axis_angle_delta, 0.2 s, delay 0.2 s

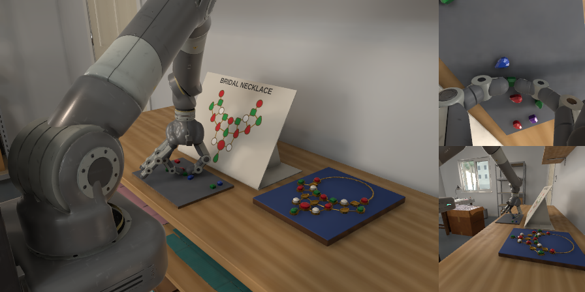R 519 392 816, -6 3 -100, -85 52 7, 8, tips 0 -17 159, 30 125 157, 0 14 161, -30 124 157. Camera -102 -517 1324, 60 71 -36, 76 -65 -3

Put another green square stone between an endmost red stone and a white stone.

position: 0.0 0.0 0.8; gripper: 0.0; thumb: 0.0 0.2 -0.2; index: 0.0 -0.5 0.4; middle: 0.0 -0.4 -0.2; ring: 0.0 -0.4 0.4
